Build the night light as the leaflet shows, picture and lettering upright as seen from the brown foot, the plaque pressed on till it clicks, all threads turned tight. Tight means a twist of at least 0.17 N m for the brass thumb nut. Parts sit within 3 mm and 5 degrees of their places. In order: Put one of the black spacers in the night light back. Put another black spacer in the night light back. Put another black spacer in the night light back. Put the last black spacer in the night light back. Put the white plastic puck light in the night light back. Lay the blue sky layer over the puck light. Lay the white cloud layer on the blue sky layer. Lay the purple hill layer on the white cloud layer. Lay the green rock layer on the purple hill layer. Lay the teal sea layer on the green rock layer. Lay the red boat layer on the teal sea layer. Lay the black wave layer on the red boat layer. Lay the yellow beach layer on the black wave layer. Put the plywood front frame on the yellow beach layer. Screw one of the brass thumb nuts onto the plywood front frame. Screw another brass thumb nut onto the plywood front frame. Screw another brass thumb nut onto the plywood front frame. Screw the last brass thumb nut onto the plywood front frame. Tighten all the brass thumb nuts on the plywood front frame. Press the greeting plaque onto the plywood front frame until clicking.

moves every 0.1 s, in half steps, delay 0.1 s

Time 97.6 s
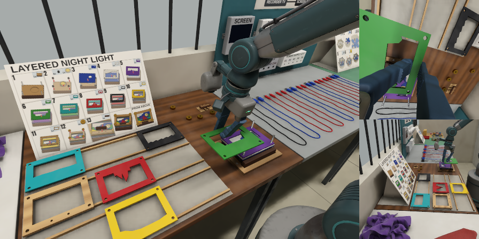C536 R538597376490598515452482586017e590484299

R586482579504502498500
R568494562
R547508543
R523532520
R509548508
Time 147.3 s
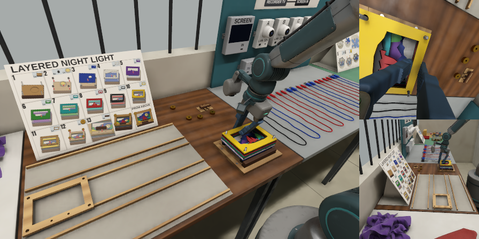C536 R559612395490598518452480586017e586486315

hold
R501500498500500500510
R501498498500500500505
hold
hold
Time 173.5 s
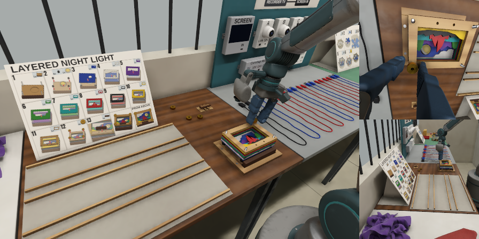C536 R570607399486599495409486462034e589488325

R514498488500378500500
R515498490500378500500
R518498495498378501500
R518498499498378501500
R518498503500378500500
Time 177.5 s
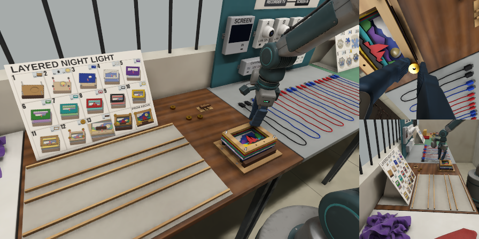C536 R575607403504599514528486595022e588487319

R509498491501606497500
R505498493500562497500
R501498496
hold
R499498497500500500500
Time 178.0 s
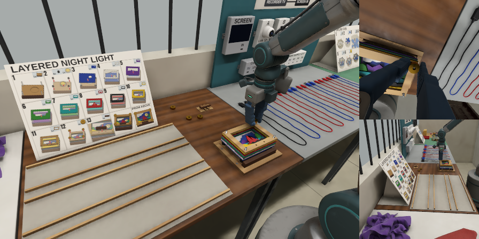C536 R577607402512599507583486554022e586488322

hold
hold
R499498497500500500511
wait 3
R498498499500486500500
R497496505500440500500
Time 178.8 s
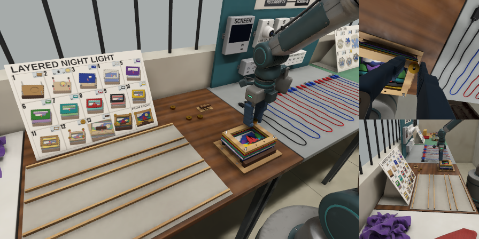C536 R577607402512599507583486553033e586488322

R493496510500398500500
R489496509501382501500
R486498505501382502500
R486498502501384502500
R484498499498384502500
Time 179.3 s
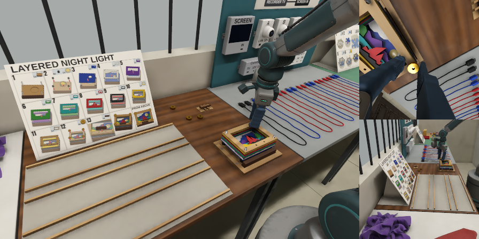C536 R575607404503599514517486597033e588487320

R484498493500384502500
R486498490500382502500
R488498488499380502500
R490498487499378502500
R493496482500378503500
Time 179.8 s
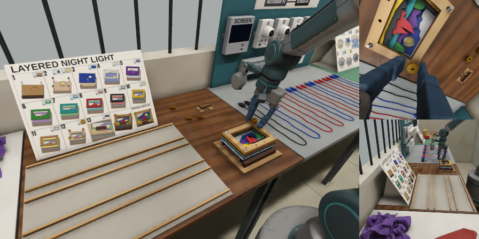C536 R571607403490599509423486562033e589487321

R497496479499378503500
R502498481500378502500
R504498482500378502500
R508498483498378500500
R511498485500378500500
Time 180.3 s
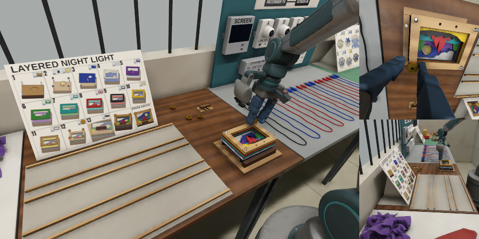C536 R571607398487599495411486457033e589488325

R514498488499378502500
R517498492498378501500
R518498496500378500500
R518498498500378500500
R516498502500378500500
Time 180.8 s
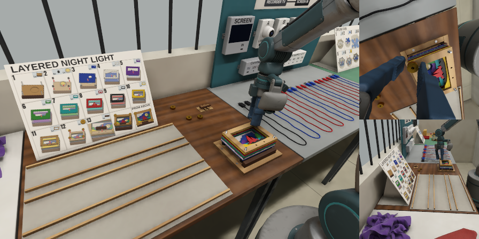C536 R574607396499599486500486401033e587489328

R515498507500378500500
R514498509500378500500
R510498510500378500500
R503498513500378500500
R498498514501384502467
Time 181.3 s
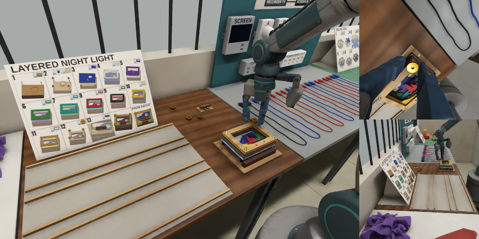C536 R578607398512599493589486457033e586489326

R498500509502424500500
R498500502502470500500
R498498500
R500498498500506500500
R499498494500546500500
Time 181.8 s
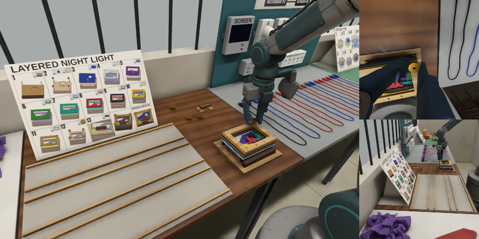C536 R577607401514599501598486512023e586488324

R499498488500592500500
R496498486500618500500
R495498485500622498500
R492498488499622498500
R490498490500622497500
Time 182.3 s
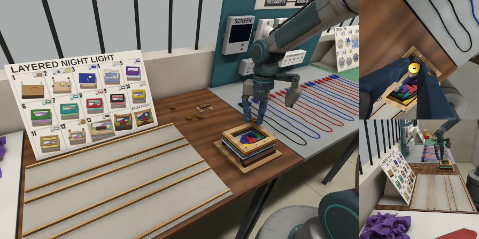C536 R577607398511599491578486439022e586489327

R488498493500622497500
R487498494500622500500
R486498497500622500500
R488498500500622500500
R488498502500622500500
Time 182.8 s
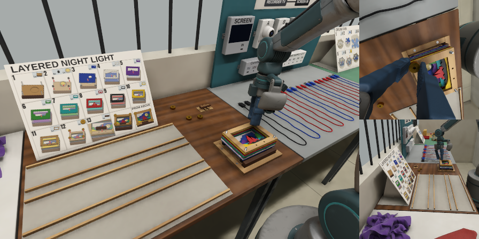C536 R573607397497599486479486403022e587490328

R491498504500622500500
R492498506500622500500
R494500508498622499500
R498500508499622497500
R500500508500622498500
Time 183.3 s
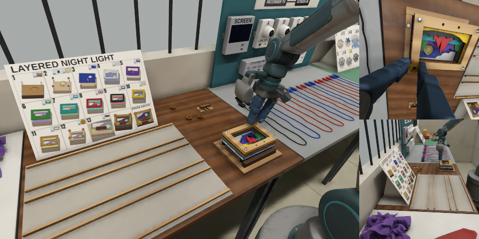C536 R571607400486599497404486476022e589488325

R502500508502622500500
R504500507502622500500
R506500504502618499500
R507500502500614500500
R507500501500612500500
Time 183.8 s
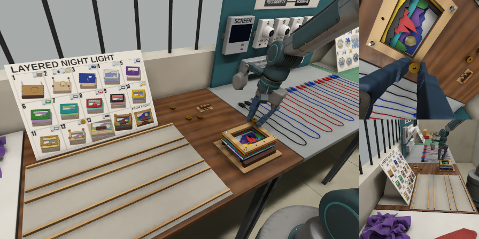C536 R573607403491599511436486576022e589487320

R510500499501612498500
R509500497501612498500
R510500495500614498500
R509500493500616498500
R508500491499620498500
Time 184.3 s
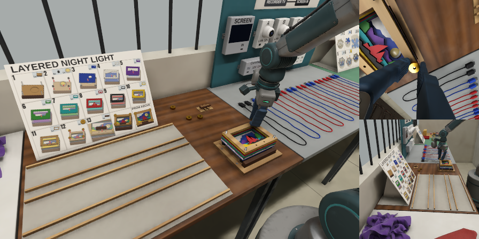C536 R576607403505599513532486594022e587487319

R506498491501598497500
R503498494501552499500
hold
R498498499501502498500
hold
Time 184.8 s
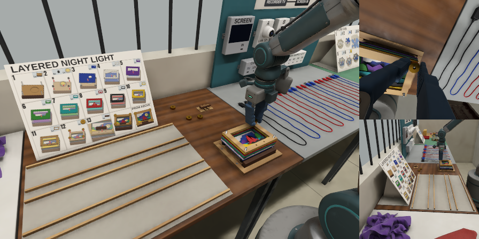C536 R577607402512599507583486553022e586488322

hold
hold
R499498497500500500511
hold
hold
R499498497501498498500
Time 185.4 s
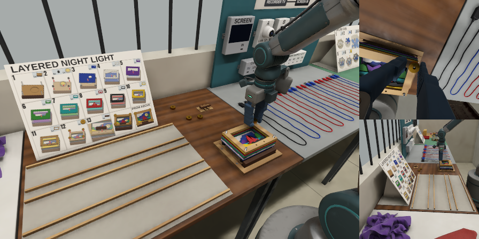C536 R577607402512599507584486553030e586488322

R497498501501476498500
R496496507500430500500
R493496510499394502500
R489498508500382503500
R486498504501382502500
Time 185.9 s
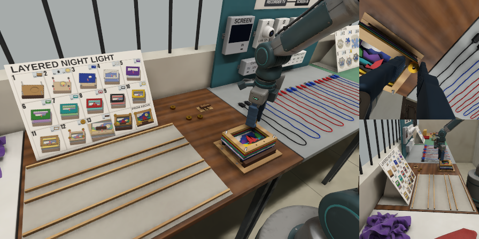C536 R576607404508599511553486583033e587487321

R485496499501382502500
R483496496500382502500
R484498495500382502500
R486498492499382502500
R489498487499380502500
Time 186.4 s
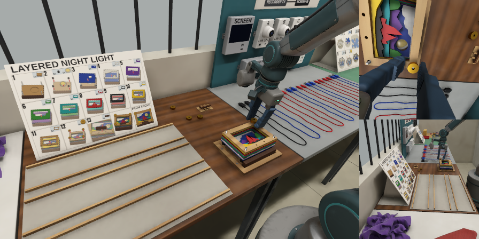C536 R572607404494599513452486587033e588487320

R490498484500380503500
R494498482500378503500
R498498481501378502500
R501498482500378502500
R505498480498378500500
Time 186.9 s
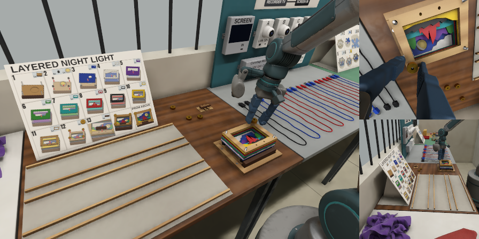C536 R570607400486599500401486496033e589488323

R509498484498376499500
R512496486500376500500
R515498489499378502500
R516498491498380501500
R518498497500378500500
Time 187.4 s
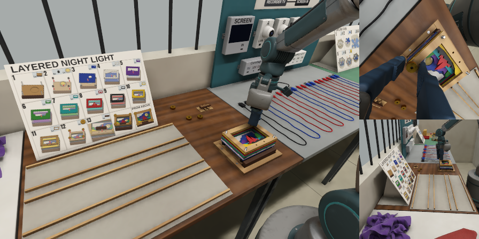C536 R573607397494599487461486409033e588489327

R518498499500378500500
R516498503500378500500
R515498506500378500500
R513498509500378500500
R508498512500378500500
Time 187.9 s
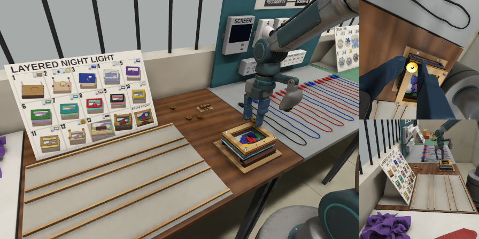C536 R577607397509599489565486425033e586489327

R503498515500378500500
R499498513500390500467
R497500507500434500500
R498500502502476500500
hold
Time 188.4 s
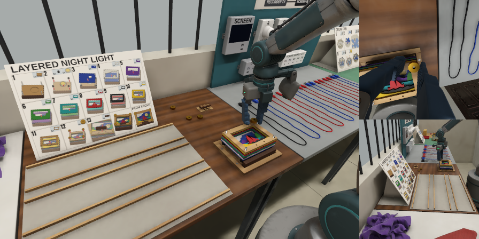C536 R578607401515599500598485511031e586488325

hold
R500498498
R500498498500514500500
R499498492500556500500
R499498488500598500500
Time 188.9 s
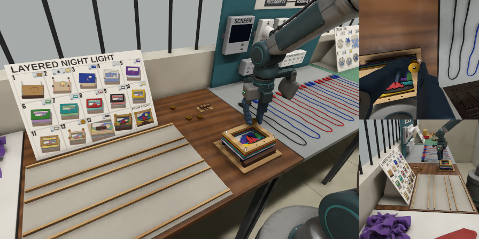C536 R577607401515599501599485509023e586488324

R495498486500618500500
R495498487499622498500
R492498488499622498500
R489498491500622497500
R489498492500622500500
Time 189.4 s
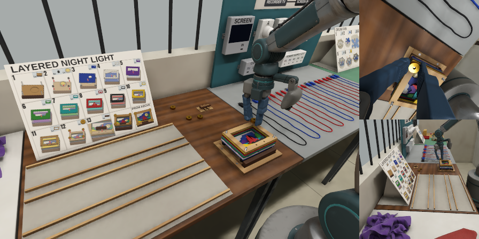C536 R576607398508599488559486421022e586490328

R487498494500622500500
R486498497500622500500
R486498500500622498500
R488498503500622498500
R489498506500622500500
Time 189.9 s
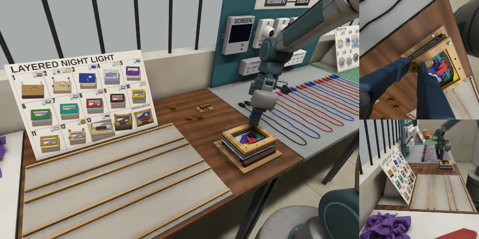C536 R573607398493599487454486412022e588489328

R492498506502622499500
R494498508501622498500
R496498509500622500500
R500498508502622500500
R502498508502622498500
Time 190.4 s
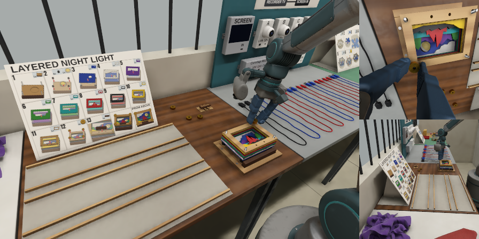C536 R571607401486599500401486503022e589488323

R504500507500622498500
R507500505500618500500
R508500504502612499500
R509500502501610498500
R509500500501612498500
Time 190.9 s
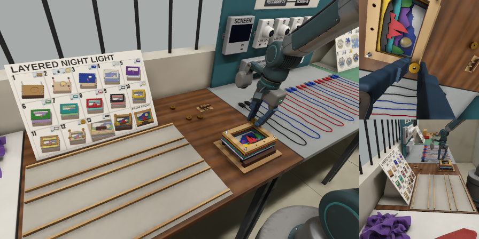C536 R573607403494599513456486589022e589487319

R511500497501614498500
R510498494500614498500
R511498492502616498500
R509498490501620497500
R506498491501590497500
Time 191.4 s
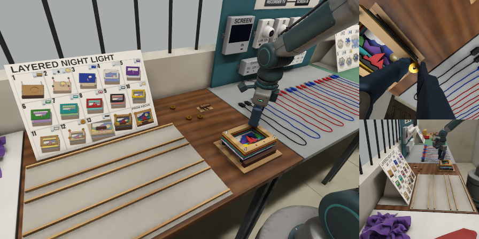C536 R576607403506599512546486588022e587487320

R503498494501542499500
R501498498501510498500
hold
R500498500501500498511
hold
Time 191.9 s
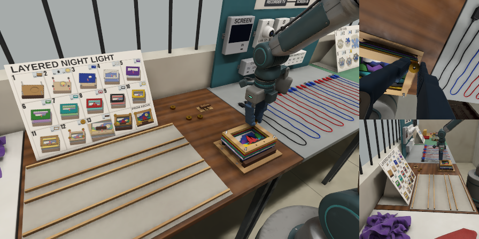C536 R577607402512599507583486553022e586488322

hold
R499498497
hold
R501498498
R503494499
hold
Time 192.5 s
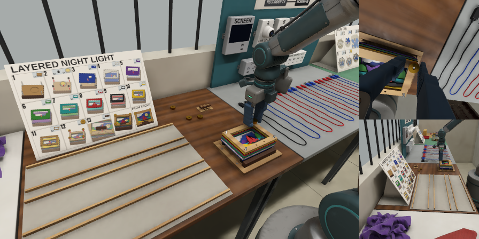C536 R577607402512599508583485553033e586488322

R503496499
hold
hold
R501494498
R499474497
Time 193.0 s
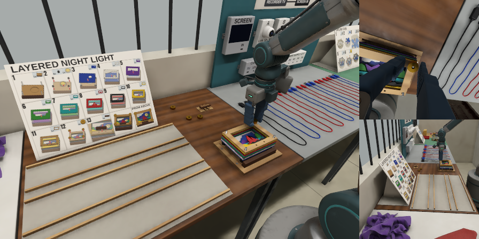C536 R577607402513599508583485553033e586488322

R496456500500496500504
R480458509499476502500
R462474521499454502500
R443492533500430500500
R431506537500416500500
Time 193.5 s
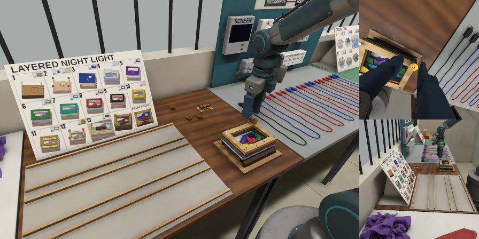C536 R573599405511599509573486567037e586487319

R425512538498410501500
R424512540499408503500
R424512542501408504500
R424512539501408504500
R425512540500408502500
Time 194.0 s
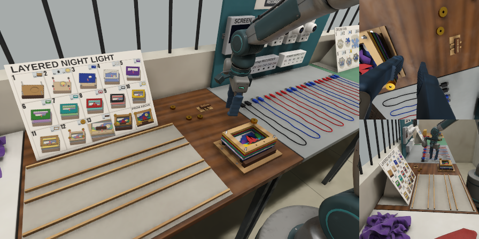C536 R552602416500599514494486599037e580490329

R423510539500408502500
R424510538501408504500
R427512536500408504500
R434512533500416503500
R442512529500428503500
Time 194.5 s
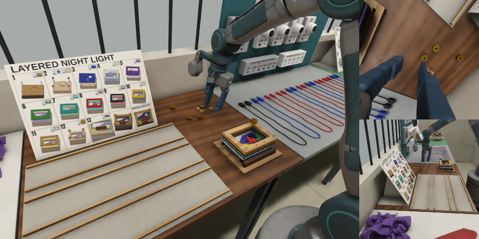C536 R532606427490599509422487561037e573497342

R462524519501452502500
R479538508501476502500
R494530502501492502500
R500512500501498502500
R502500499
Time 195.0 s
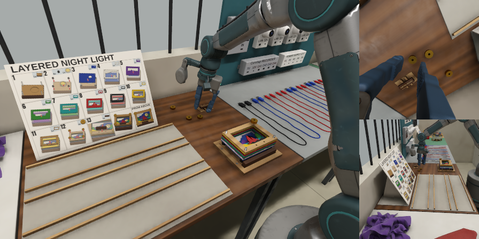C536 R525613431487599505407487535037e567504351

hold
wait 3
R504498499
hold
hold
R501496497
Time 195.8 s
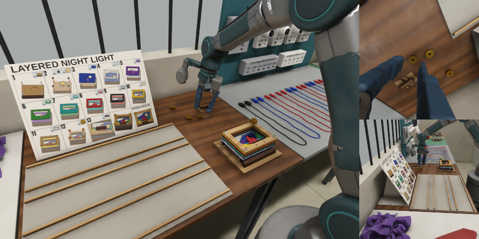C536 R525613431487599505407486535037e568504351

hold
R501500497
R500516496
R500534496
R500542496
R501538497
R503530497
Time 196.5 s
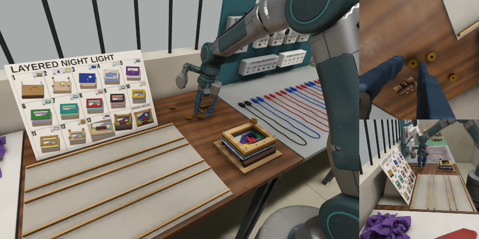C536 R525620430487599505407486535037e566505353

R503520497
R504510499
hold
hold
R502500499500500500464
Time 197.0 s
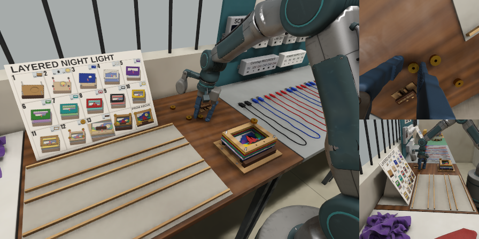C536 R525624430487599505407486535036e566507354

hold
hold
hold
hold
hold
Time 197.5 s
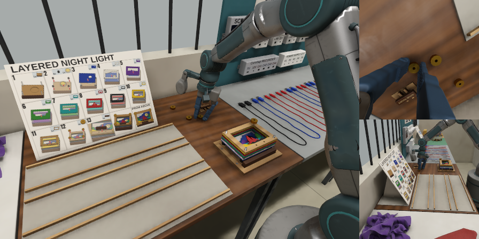C536 R525625430487599505407486535023e566507354

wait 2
R501474497
R501450497500496500500
R506436487500482500500
R513442476500464500500
R521456460498438501500
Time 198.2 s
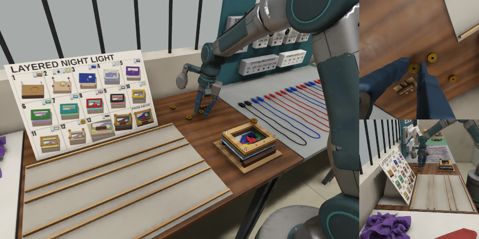C536 R526617429487599505406486530023e567504351

R525468449498418500500
R529476445498408502500
R530478442498404502500
R531478442498404500500
R531476441498404499500
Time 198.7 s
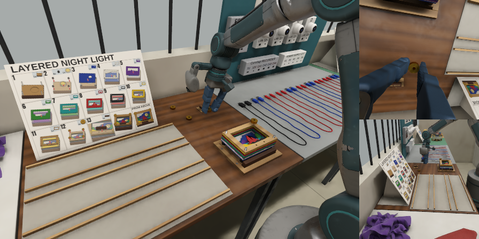C536 R532609417486599495410485460023e572498343

R532478442498404499500
R532478442499404499500
R531478443500404500500
R531478443498404501500
R532478443498404499500
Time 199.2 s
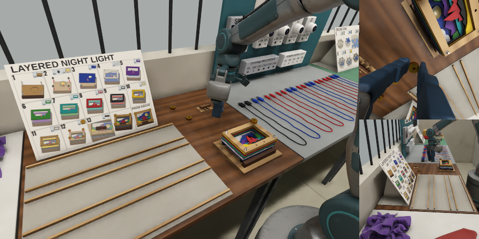C536 R540603402495599487474487405023e576493334

R533478445498404498500
R533476445500404500500
R533476447500404500500
R532478446498404499500
R531478446498404499500
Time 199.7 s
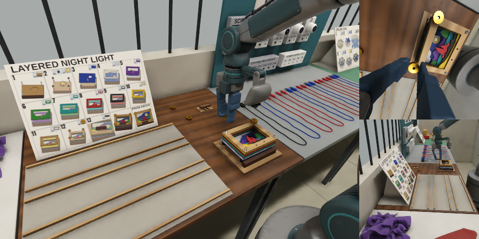C536 R548598387507599489557487419023e580488320

R532478447500404500500
R532478447500406500500
R529478448500406500500
R528478449498406500500
R525484456498416500500
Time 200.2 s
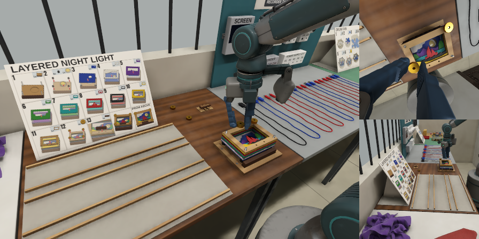C536 R555593375514599498598486484023e589484302

R520494466498432500500
R512518478500460500500
R507538488500484500500
R503534493
R502514496
